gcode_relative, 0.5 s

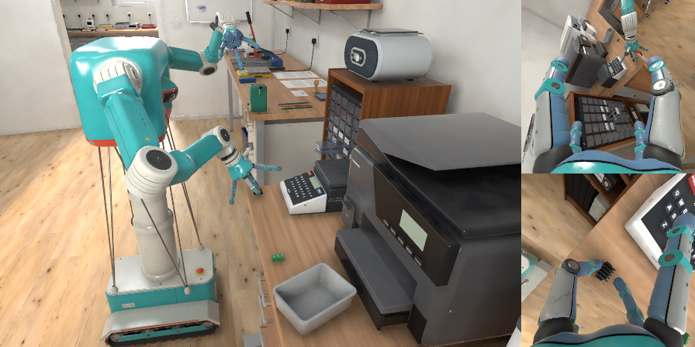R 406 -301 25, 56 0 -83, 2 -100 1, 28, tips 0 -21 123, 95 0 109, 0 20 123, -95 0 109. L 399 89 394, 15 -88 -44, -97 -6 -22, 126, tips 0 73 123, 73 0 123, 0 -73 123, -73 0 123. Camera 267 -1252 578, 14 88 -46, 99 -16 0

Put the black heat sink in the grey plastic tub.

T1 G91 G1 X0.5 Y-0.4 Z-9.1 A0.0 B0.0 C0.0 S29.0
T1 M100 (thumb) 0.0 -2.3 0.9
T1 M100 (middle) 0.0 5.3 1.4
